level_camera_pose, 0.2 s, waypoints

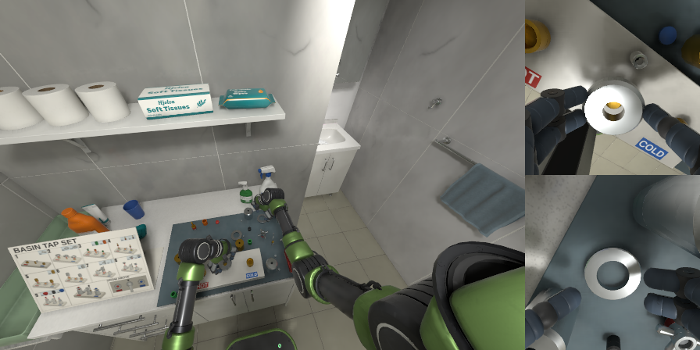R -1 837 555, 1 100 1, 77 0 -64, 49, tips 0 -34 130, 12 32 131, -12 32 131. L -159 777 280, -1 100 -1, 76 1 65, 48, tips 0 35 145, 12 -30 147, -12 -30 147. Base. Camera 1792, 0 69 73, 100 0 0
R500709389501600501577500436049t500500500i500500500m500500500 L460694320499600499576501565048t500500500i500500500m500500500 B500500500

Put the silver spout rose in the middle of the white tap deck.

R500709389501600501577500436048 L460697320499600499575502566034t500490498i500507499m500509498
